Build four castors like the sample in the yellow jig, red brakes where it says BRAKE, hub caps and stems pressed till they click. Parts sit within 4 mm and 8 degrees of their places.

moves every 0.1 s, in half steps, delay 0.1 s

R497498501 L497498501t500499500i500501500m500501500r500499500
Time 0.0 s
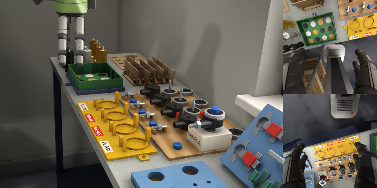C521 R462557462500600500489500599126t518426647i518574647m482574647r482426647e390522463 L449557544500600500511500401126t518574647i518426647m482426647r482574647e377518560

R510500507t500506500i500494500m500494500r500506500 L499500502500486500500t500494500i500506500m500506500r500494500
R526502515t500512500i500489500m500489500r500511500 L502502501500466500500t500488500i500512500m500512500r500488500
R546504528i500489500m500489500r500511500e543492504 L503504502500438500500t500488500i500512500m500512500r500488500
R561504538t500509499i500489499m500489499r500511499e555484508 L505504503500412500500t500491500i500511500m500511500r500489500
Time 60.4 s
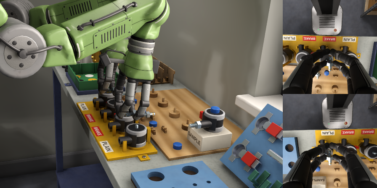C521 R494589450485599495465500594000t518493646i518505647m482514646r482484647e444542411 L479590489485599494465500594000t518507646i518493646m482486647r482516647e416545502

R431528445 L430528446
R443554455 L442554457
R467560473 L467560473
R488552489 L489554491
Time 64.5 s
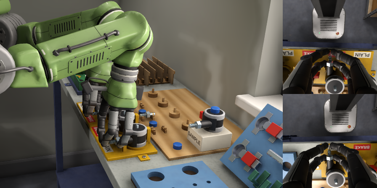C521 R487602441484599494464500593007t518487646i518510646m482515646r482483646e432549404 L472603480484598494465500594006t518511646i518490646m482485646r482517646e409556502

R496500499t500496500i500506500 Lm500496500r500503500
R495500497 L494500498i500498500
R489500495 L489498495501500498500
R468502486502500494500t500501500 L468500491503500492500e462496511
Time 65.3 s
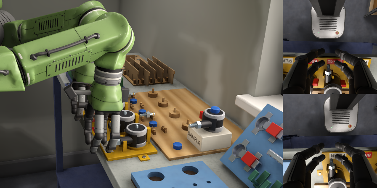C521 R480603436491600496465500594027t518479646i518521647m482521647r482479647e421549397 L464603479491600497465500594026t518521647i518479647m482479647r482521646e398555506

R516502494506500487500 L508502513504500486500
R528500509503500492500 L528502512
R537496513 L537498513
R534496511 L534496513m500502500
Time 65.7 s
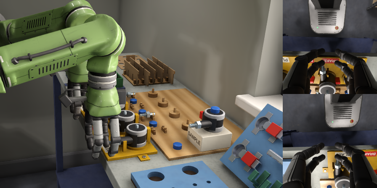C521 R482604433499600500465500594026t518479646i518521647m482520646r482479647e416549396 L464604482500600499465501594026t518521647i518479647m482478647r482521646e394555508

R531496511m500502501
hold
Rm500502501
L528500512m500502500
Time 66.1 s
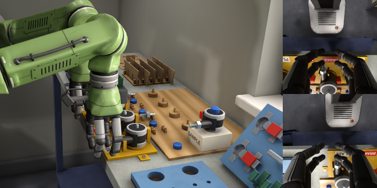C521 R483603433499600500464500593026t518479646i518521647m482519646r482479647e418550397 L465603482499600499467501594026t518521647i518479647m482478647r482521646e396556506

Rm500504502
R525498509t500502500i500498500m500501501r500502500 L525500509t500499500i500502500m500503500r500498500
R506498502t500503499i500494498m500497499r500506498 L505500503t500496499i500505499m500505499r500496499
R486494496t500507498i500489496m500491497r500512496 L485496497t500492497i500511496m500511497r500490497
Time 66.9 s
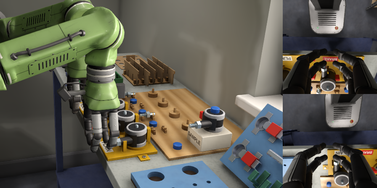C521 R481598433500600500465500593018t518482646i518516646m482517646r482484646e415548395 L463599482500600500466500594017t518517646i518484646m482483646r482517646e393554508

R549470593496500509500 L565470565496500509500i500499500
R556490604496500509500 L574490576498500511500
R554498606496500509500 L573500578499500509500
R548498604499500509500 L568498579498500506500
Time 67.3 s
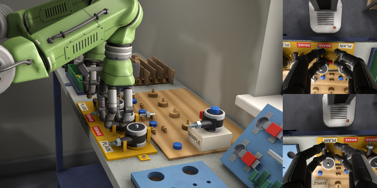C521 R489592450494600497465501594022t518481647i518519646m482519647r482481646e435548404 L474592494494600497465500594022t518519647i518481647m482481647r482519646e404549503

R547498603500500507500 L557498584498500506500
R549502603500500507500 L551500589498500506500
R551508601499498509500 L543510591499500509500
R548516594497498508500 L535520588500500507500e554472524
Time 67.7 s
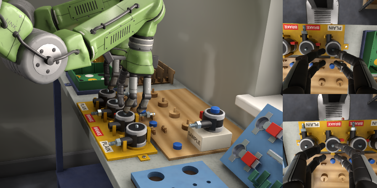C521 R499592471488599495465500594022t518481647i518519646m482519647r482481646e453547421 L486592511488599495465501594022t518519647i518481647m482481647r482519646e419546504

R532530564499500504500 L521532559499500504500
R513540530 L507538526
R501532506503500499500 L498528503
R499512497
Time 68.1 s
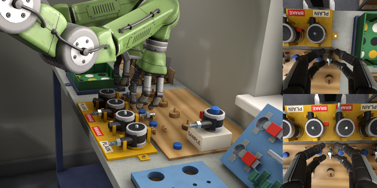C521 R506598486483598493464501593022t518481647i518519646m482519647r482481646e464547434 L491598524483598493465501594022t518519647i518481646m482481647r482519646e427543508

hold
hold
hold
hold
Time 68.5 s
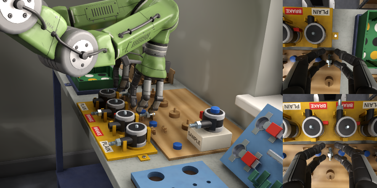C521 R506599485484598494464500593022t518481647i518519646m482519647r482481646e464548434 L491599524484599494465500594022t518519647i518481646m482481647r482519646e427544508

hold
R498500496
hold
hold
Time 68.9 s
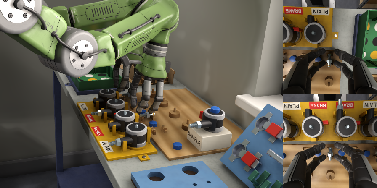C521 R506600485484598494464500593022t518481647i518519646m482519647r482481646e464548433 L491599524484599494465500594022t518519647i518481646m482481647r482519646e427544508

hold
R497514498500502500500e500516500 L500514500e504514501
R497526498 L501526498
R497526498 L499526497
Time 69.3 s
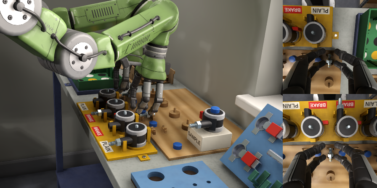C521 R506602485484598494465500594022t518481647i518519646m482519647r482481646e464549433 L491602524484598494465500594022t518519647i518481646m482481647r482519646e427545508

R500512500 L500514500500500500500
hold
R498502499
hold
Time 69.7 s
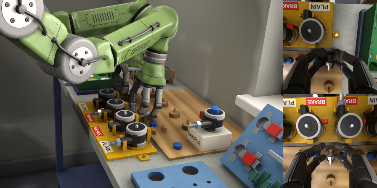C521 R506604485484598494465500594022t518481647i518519646m482519647r482481646e463552433 L491605524484598494465500594022t518519647i518481646m482481647r482519646e427547508

hold
Rt500503500i500498500m500497500r500502500 L499500497t500497500i500503500m500503500r500498501
R497500501t500505500i500495500m500495500r500504500 L501502496t500494500i500505500m500505500r500496501
Rt500505500 Lr500496500
Rt500505500i500495500m500495500r500504500 Lt500494500i500505500m500505500r500494500
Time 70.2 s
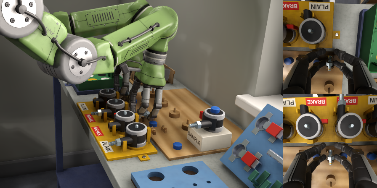C521 R505605485484598494465500594018t518484647i518518646m482517647r482483646e463552433 L492605524484598494465500594017t518516647i518483647m482483647r482518647e427548508

Rt500505500i500495500m500499500r500499500 Lt500494500i500505500m500505500r500499500
Rt500505500i500495500r500499500 Lt500495500i500505500m500501500
Rt500505500i500495500 Lt500494500i500505500m500500499r500499499
Rt500505500i500495500 Lt500495500i500505500
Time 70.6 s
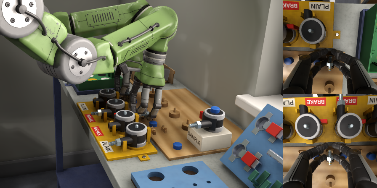C521 R505605485484598494465500594006t518490647i518512647m482515647r482483647e463552433 L492605524484598494465500594004t518509647i518488647m482486647r482517648e427548508

Rt500505500i500495500 Li500505500
Ri500495500 L498498499t500499499i500501499m500501499r500497499
Rt500502499i500497499m500496499r500504499 Lt500496497i500506497m500507498r500492497
Rt500502498i500495497m500494498r500505498 Lt500496498i500505498m500506499r500493498
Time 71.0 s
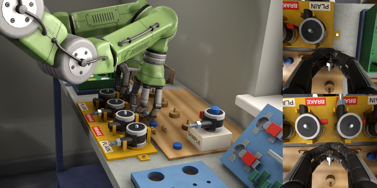C521 R505605485484598494465500594000t518494647i518508647m482515647r482483647e463552433 L492605524484598494465500594000t518505647i518492647m482485646r482516647e427548508

Ri500496497 Li500505498m500506499
Rt500504498i500495497m500493498r500506498 Li500504498r500494498
Ri500495498r500506499 Lm500505498
Rt500504499m500494498
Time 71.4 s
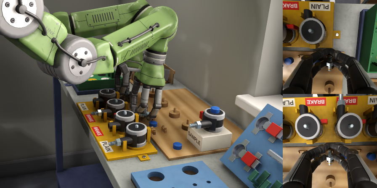C521 R505605485484598494465500594000t518494646i518507646m482514646r482484646e463552433 L492605524484598494465500594000t518505647i518492646m482486647r482515647e427548508

L500498500
L501494503
L501488503
R498496499 L499480502
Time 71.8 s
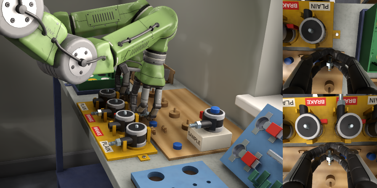C521 R505605485484598494465500594000t518495646i518507646m482513647r482484647e463552433 L492605524484598494465500594000t518505646i518492646m482486647r482515647e427547508

R498478499 L497466498t500498498
R495456497 L492452494
R469442484i500495498 L464448481
R440440467 L433454467
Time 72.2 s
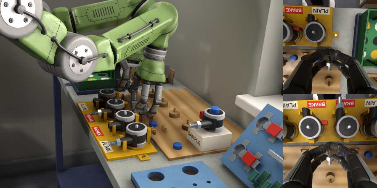C521 R505600485484599494465500594000t518495646i518507646m482513647r482484647e463550433 L491598524484599494465500594000t518505646i518492646m482486646r482515647e427545508

R415458455t500503498 L408470453
R401482446 L398486447i500503499
R401498436i500496498 L402498437
R411504429t500502499 L413504428
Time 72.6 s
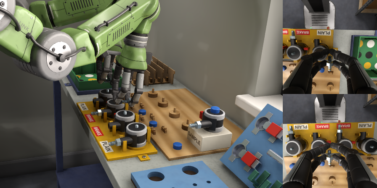C521 R490592477485599495465500594000t518495646i518507646m482513646r482484647e452548422 L475591516485599494465500594000t518505646i518492646m482486646r482515647e410542503

R428518421 L430520422e422492498
R443534419 L444538422
R467546442 L466550446
R484552473 L485552476
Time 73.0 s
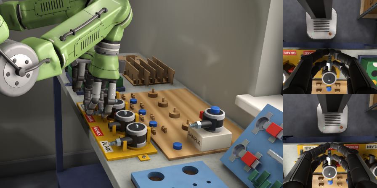C521 R474595462484599495465500594000t518495646i518507646m482513646r482484647e439551405 L460595501484599495465500594000t518505646i518492646m482486646r482515647e394542503

R496536495 L498536496
R500516500
L500502500
R498500499
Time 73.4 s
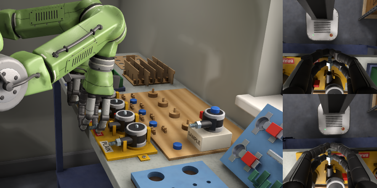C521 R473602458484599494465500594000t518495646i518507646m482513646r482484647e436555402 L458602498484598494465500594000t518505646i518492646m482486646r482515647e392546503

hold
hold
hold
R506500502 L506498502
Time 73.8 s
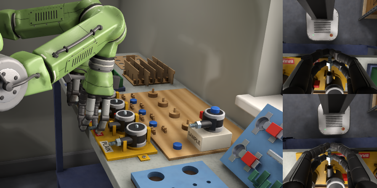C521 R473602458484598494465500594000t518495646i518507646m482513646r482484647e436555402 L458603497484598494465500594000t518505646i518492646m482486646r482515647e392546503

R511500505 L512498503
R516498506 L516500506
R516498506e508492510 L514500504
R509498504e506490506 L509498504e507498500
